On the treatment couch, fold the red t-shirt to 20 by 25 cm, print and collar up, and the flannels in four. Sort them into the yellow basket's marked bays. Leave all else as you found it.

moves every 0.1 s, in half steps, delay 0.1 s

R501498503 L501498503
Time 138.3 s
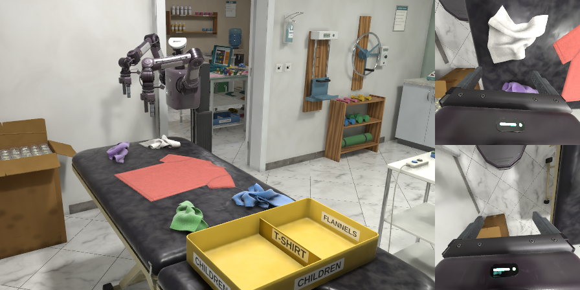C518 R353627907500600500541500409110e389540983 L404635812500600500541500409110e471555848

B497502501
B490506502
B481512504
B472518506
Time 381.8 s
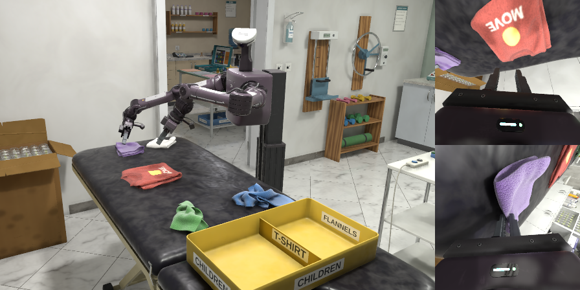C518 R368677795495561421534426441008e451606834 L432640694443582500501500400034e524581642

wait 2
R506498501
hold
R506496501500500500518
R506494501
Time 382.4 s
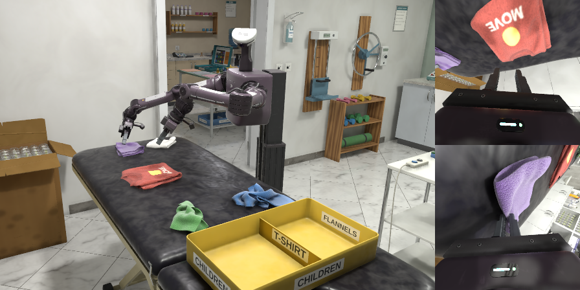C518 R368677795495561421534427441008e451606833 L432640694443582500501500400034e524581642

hold
hold
R506496501
hold
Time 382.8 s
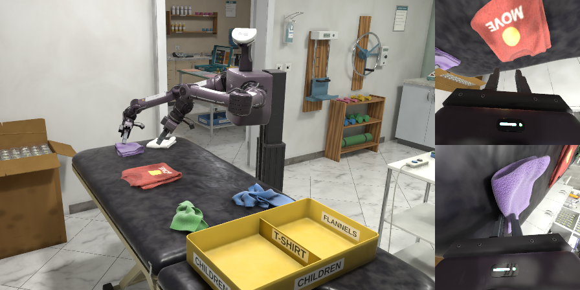C518 R367676795495561421534427441020e451606833 L432640694443582500501500400034e524581642

hold
R507496499
hold
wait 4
R509496499
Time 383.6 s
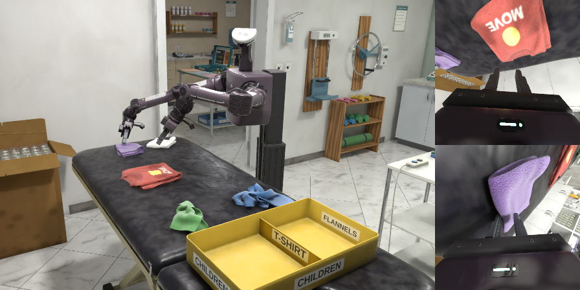C518 R367676795495561421534427441026e451606834 L432640694443582500501500400034e524581642

R512496498
hold
hold
hold
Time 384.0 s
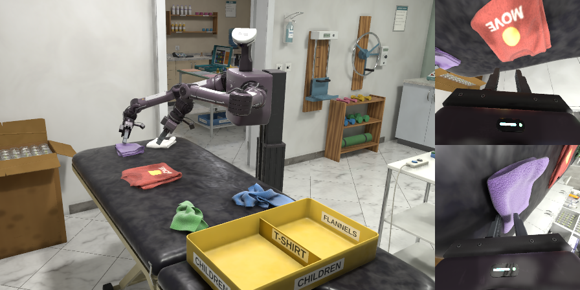C518 R368676795495561421534427441026e451605835 L432640694443582500501500400034e524581642

hold
R503482514
R501468529500500500503
R507454535
R518450534502502501500
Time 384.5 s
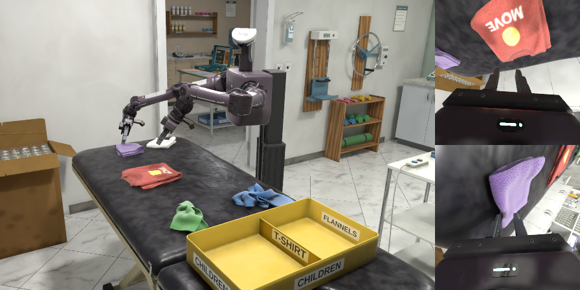C518 R367672799495561421534427441026e450603836 L432640694443582500501500400034e524581642

R528454527504506502500
R538464518507508499500
R543470516512512498500
R544470519517516501500
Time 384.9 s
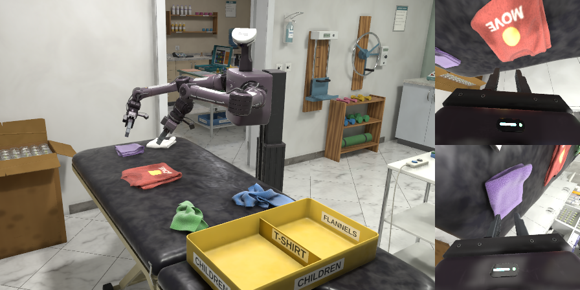C518 R373663804491565424531429436029e454597852 L432640694443582500501500400034e524581642

R543470523522518501500
R543474521523520501500
R543480521523522501500
R545484522524524500500
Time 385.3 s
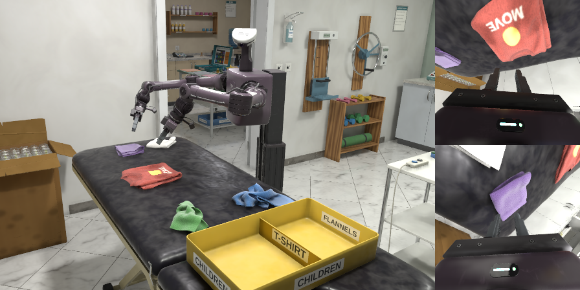C518 R382658810479576438520442421029e467597872 L432640694443582500501500400034e524581642

R544488523524524500500
R546492524523524501500
R544494525522522501500
R542498524520520500500
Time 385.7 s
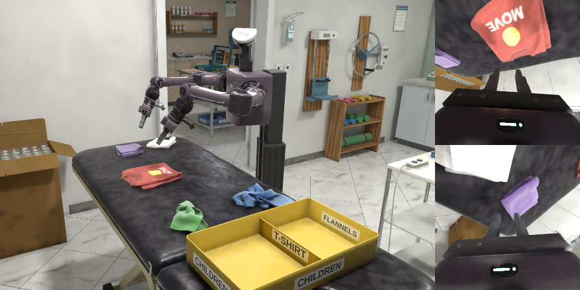C518 R391655815469585458504457410029e476595881 L432640694443582500501500400034e524581642

R541502522520518500500
R543504523520518500500
R543506523520520500500
R543508523520520500500
